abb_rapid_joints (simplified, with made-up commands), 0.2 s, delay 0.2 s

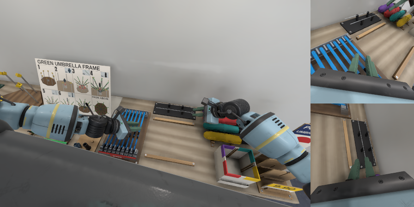R joints 59 29 -60 82 -113 50 -65, 565 -81 90, 35 57 -74, 88 7 47, 16. L joints 77 59 -112 112 -3 -16 -108, 431 193 55, 53 -56 -64, -72 -69 1, 21. Torso joints 498. Base. Head 14 49. Camera 114 19 639, 63 16 -76, 25 -97 0
T_ROB_R: MoveAbsJ [58.9,29.1,-59.6,82.2,-113.4,49.8,-65.0], v10, fine, tool0;
T_ROB_R: g_MoveTo 16.1;
T_ROB_L: MoveAbsJ [77.2,59.4,-111.5,111.7,-3.2,-15.9,-107.5], v10, fine, tool0;
T_ROB_L: g_MoveTo 20.8;
Set_torso [498.0];
Set_base [0.0,0.0,0.0];
Set_head [14.3,49.3];

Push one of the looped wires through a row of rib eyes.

T_ROB_R: MoveAbsJ [59.4,25.4,-59.8,73.7,-111.1,47.3,-70.7], v200, fine, tool0;
T_ROB_L: MoveAbsJ [77.8,59.1,-112.5,111.3,-2.4,-15.9,-107.8], v30, fine, tool0;
Set_base [0.1,0.0,0.0];
Set_head [14.3,49.2];
